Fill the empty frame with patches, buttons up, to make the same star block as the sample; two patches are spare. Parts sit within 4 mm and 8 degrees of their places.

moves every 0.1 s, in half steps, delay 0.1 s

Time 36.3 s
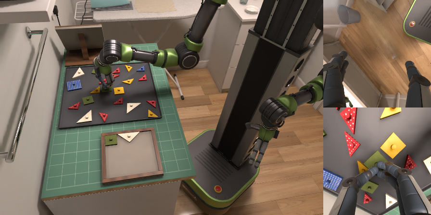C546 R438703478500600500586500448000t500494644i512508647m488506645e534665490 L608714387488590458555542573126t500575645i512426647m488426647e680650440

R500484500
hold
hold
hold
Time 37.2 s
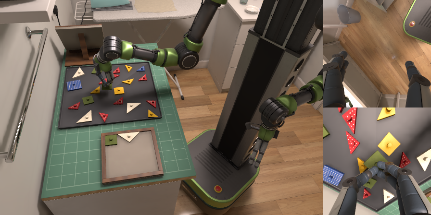C546 R440699475500600500586500448000t500494644i512508647m488506645e536666489 L608714387488590458555542573126t500575645i512426647m488426647e680650440

R582498392
R593498377500498500500
R598498370
R601498367500496500500
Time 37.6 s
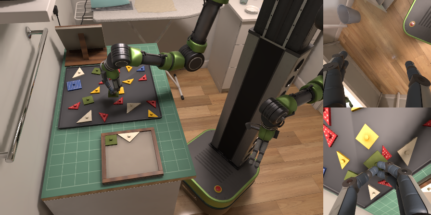C546 R452699458500600500586500449000t500494644i512508647m488506645e542667487 L608714387488590458555541573126t500575645i512426647m488426647e680650440

R601498367500494498500
R601498367498494498500
R601500367498494498500
R598502370498494498500
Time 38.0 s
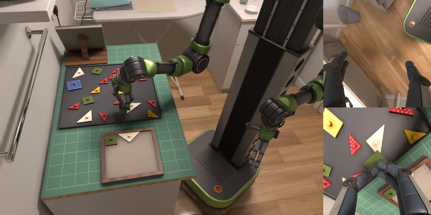C546 R468699436500600501587501451000t500494644i512508647m488506645e545667483 L608714387488590458555541573126t500575645i512426647m488426647e680650440

R595506376498494500500
R585512386498494500500
R576518401
R560518422
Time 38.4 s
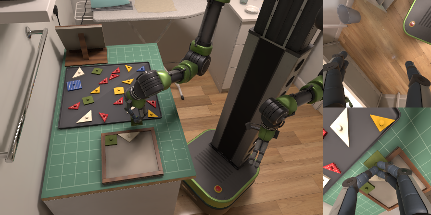C546 R483700417499600500589501454000t500494644i512508647m488506645e546666477 L608714387488590458555541573126t500575645i512426647m488426647e680650440

R546518442500498498500
R530514463
R519510477
hold
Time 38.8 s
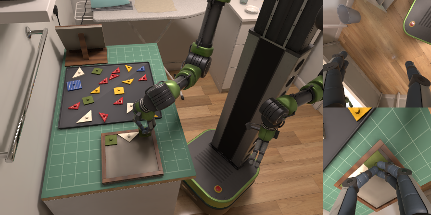C546 R490703407500600501589501455000t500494644i512508647m488506645e546665473 L608714387488590458555541573126t500575645i512426647m488426647e680650440

R505502497
R502500500498500500500
hold
hold
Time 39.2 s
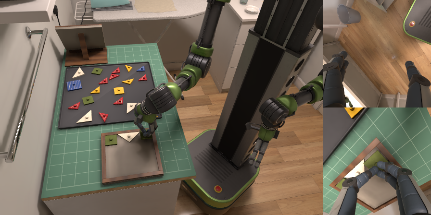C546 R490704406500600500589500455000t500494644i512508647m488506645e546665473 L608714387488590458555541573126t500575645i512426647m488426647e680650440

R502508502
R502516502500498500500
R502522502
R502522502
